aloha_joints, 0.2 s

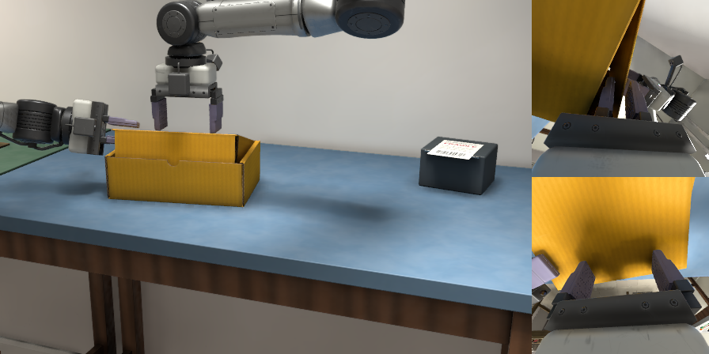R joints 56 20 -95 106 55 -85 83, 366 -13 138, -1 -1 -100, 12 -99 1, 90. L joints -2 35 -38 98 129 -33 -3, 364 102 111, 35 -93 -11, 30 0 95, 20. Torso joints 507. Base. Camera -712 -551 413, 90 33 -30, 34 -94 0
[-0.040, 0.617, -0.664, 1.705, 2.257, -0.584, -0.049, 0.21, 0.984, 0.348, -1.656, 1.857, 0.966, -1.477, 1.445, 0.96, 0.507, 0.000, 0.000, 0.000]

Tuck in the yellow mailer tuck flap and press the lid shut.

[-0.069, 0.650, -0.633, 1.730, 2.275, -0.603, -0.052, 0.21, 0.994, 0.351, -1.662, 1.843, 0.970, -1.453, 1.374, 0.96, 0.507, 0.000, 0.000, 0.000]
